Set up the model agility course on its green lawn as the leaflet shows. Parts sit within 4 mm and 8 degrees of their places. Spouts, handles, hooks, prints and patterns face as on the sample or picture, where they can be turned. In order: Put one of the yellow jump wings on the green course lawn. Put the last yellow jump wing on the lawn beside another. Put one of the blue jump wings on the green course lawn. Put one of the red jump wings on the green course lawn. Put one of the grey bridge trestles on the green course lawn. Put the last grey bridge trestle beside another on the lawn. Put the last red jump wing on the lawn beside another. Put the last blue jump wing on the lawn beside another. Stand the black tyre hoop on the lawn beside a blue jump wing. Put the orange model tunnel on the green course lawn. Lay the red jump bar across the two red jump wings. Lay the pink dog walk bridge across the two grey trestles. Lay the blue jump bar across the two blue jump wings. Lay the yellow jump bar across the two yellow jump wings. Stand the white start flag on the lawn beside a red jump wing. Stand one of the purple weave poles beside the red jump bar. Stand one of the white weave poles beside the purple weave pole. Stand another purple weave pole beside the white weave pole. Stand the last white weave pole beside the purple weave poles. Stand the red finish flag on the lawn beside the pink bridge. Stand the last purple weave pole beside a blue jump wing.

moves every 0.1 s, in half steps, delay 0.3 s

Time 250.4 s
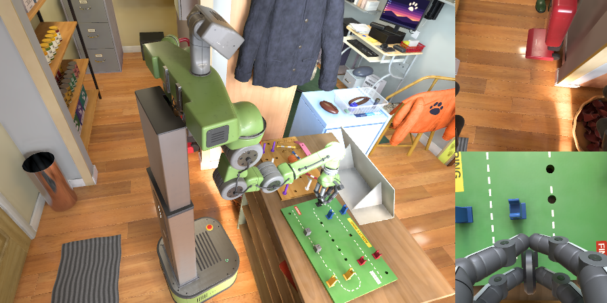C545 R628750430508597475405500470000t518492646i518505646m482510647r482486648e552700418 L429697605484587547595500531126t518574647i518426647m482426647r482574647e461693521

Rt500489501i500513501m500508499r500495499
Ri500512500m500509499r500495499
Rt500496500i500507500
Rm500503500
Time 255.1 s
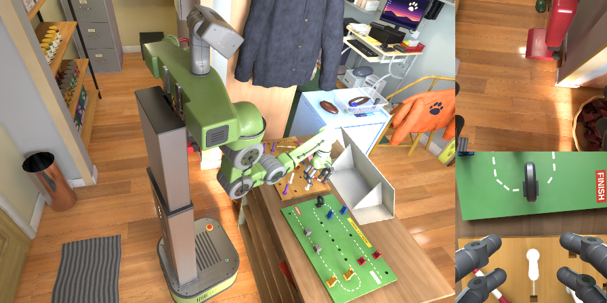C545 R621746457504599483404500473053t518465647i518535647m482533647r482467647e554698426 L429697605484587547595500531126t518574647i518426647m482426647r482574647e461693521

R470510597514504504500e504496539
R472510597514504502500
R473512595512504502500
R474514589512502502500
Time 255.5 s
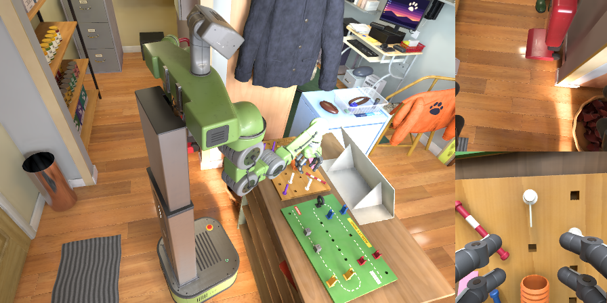C545 R615748478502600490403499475052t518466647i518534647m482534647r482467647e555699434 L429697605484587547595500531126t518574647i518426647m482426647r482574647e461693521

R480524564510502502500
R489532533
R496524510
R500508500
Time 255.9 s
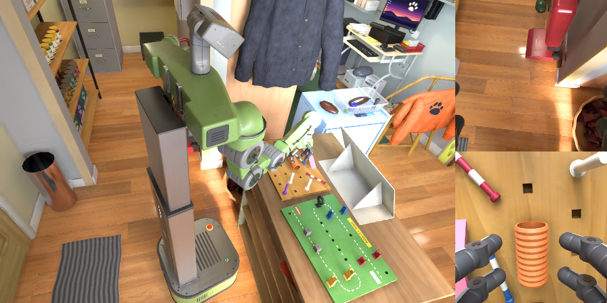C545 R609751498500600498403499477052t518466647i518534647m482534647r482467647e556698443 L429697605484587547595500531126t518574647i518426647m482426647r482574647e461693521

hold
hold
hold
hold
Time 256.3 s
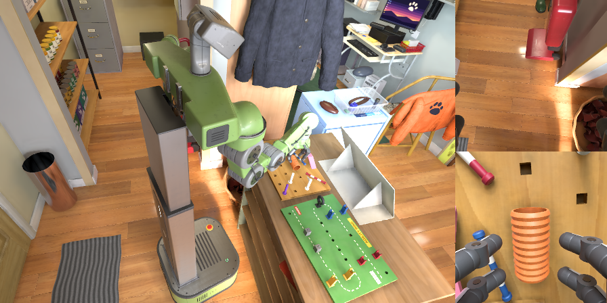C545 R608755501500600499402500478052t518466647i518534647m482534647r482467647e556700445 L429697605484587547595500531126t518574647i518426647m482426647r482574647e461693521

hold
R501498496
hold
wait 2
R499514496502500500500
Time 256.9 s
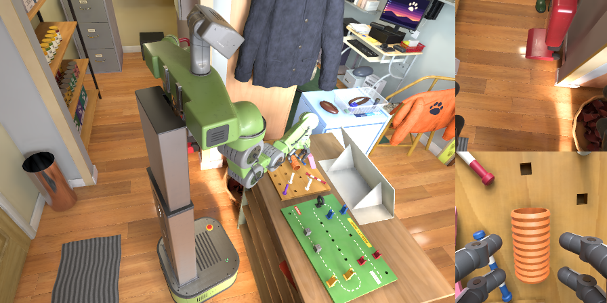C545 R608755500500600499402500478052t518466647i518534647m482534647r482467647e556700444 L429697605484587547595500531126t518574647i518426647m482426647r482574647e461693521

R499530496
R499540496
R498534498
R499522496
hold
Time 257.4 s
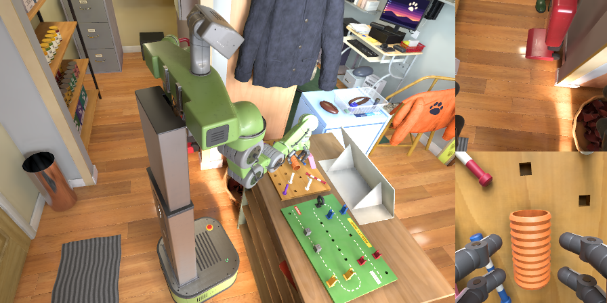C545 R608759500500600500402499478052t518466647i518534647m482534647r482467647e556701444 L429697605484587547595500531126t518574647i518426647m482426647r482574647e461693521

hold
Rt500503500i500497500m500497500r500503500
Rt500505500i500495500m500495500r500505500
Rt500505500i500495500m500495500r500505500
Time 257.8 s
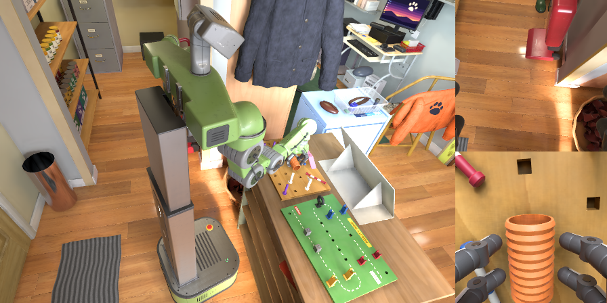C545 R608764500500600500402500478052t518466647i518534647m482534647r482467647e556703443 L429697605484587547595500531126t518574647i518426647m482426647r482574647e461693521

Rt500505500i500494500m500495500r500506500
Rt500504499i500494499m500495499r500505499
Rt500511497i500483495m500484495r500516495
Rt500518494i500473490m500473490r500527490
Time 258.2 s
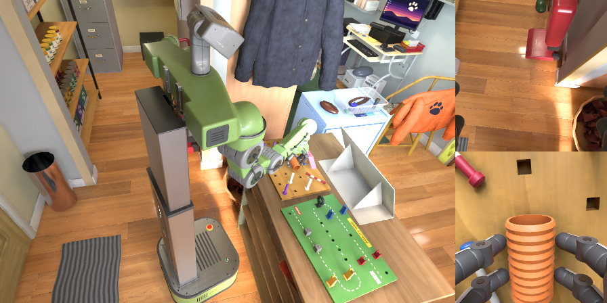C545 R608764500500600500402500478042t518471647i518529647m482529647r482471647e556703443 L429697605484587547595500531126t518574647i518426647m482426647r482574647e461693521

Rt500521493i500470489m500470489r500530489
Rt500520493i500471489r500529489
hold
hold
R498480498
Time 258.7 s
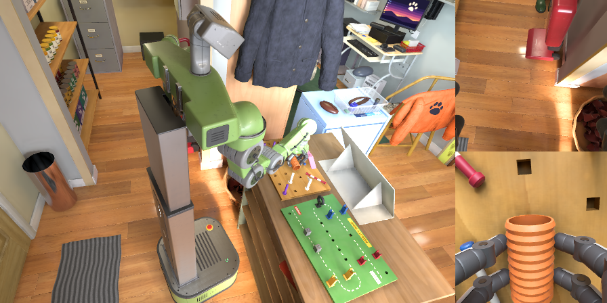C545 R608764500500600500402500478038t518473646i518527646m482527646r482473646e556703443 L429697605484587547595500531126t518574647i518426647m482426647r482574647e461693521

R500458498
R503432492
R505416483
R514410466500498500500
R521416447
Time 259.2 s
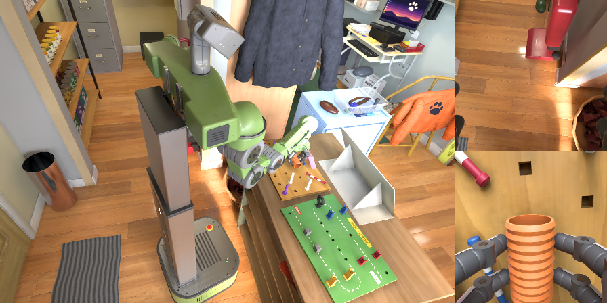C545 R608758500500600500402500478038t518473646i518527646m482527646r482473646e556702443 L429697605484587547595500531126t518574647i518426647m482426647r482574647e461693521

R530434428500498500500
R538454413500498500500
R542478401498496502500
R542492399
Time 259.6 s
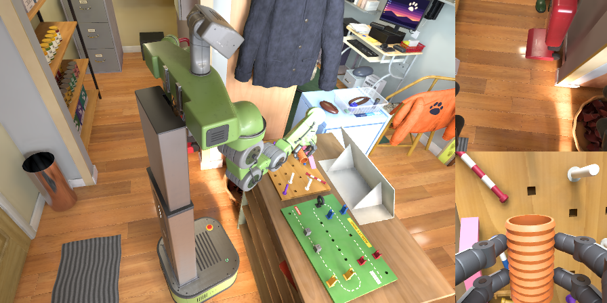C545 R612741492500600501403501477038t518473646i518527646m482527646r482473646e557696441 L429697605484587547595500531126t518574647i518426647m482426647r482574647e461693521

R542500399498496500500
R542502399
R542502399500498500500
R542502399500496500500
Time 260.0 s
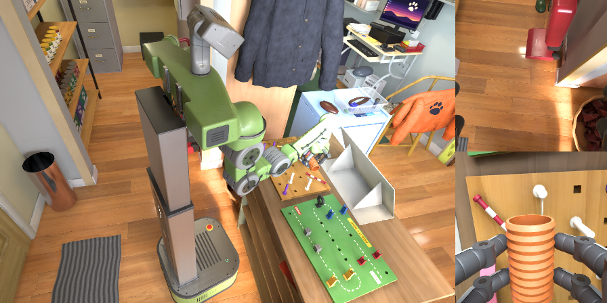C545 R621736472500600500403500475038t518473646i518527646m482527646r482473646e558693432 L429697605484587547595500531126t518574647i518426647m482426647r482574647e461693521

R542504399
R542504399498496500500
R542502401
R542502401498498500500
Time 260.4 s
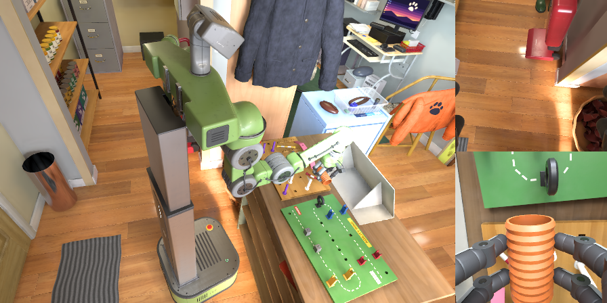C545 R630737452500600501404500472038t518473646i518527646m482527646r482473646e561693423 L429697605484587547595500531126t518574647i518426647m482426647r482574647e461693521

R542502401498498500500
R542502401500496500500
R542502401
R540506401498496498500
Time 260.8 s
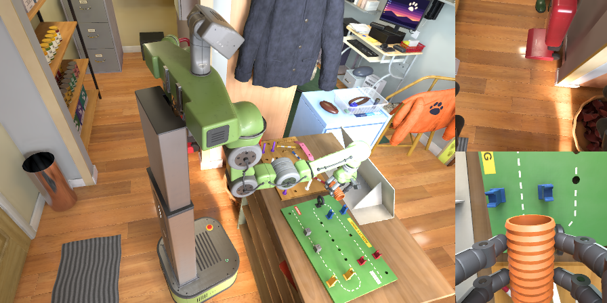C545 R639738431499600500404499471038t518473646i518527646m482527646r482473646e565692416 L429697605484587547595500531126t518574647i518426647m482426647r482574647e461693521

R540516403e530488464
R539530409
R532554426500498500500
R521576447
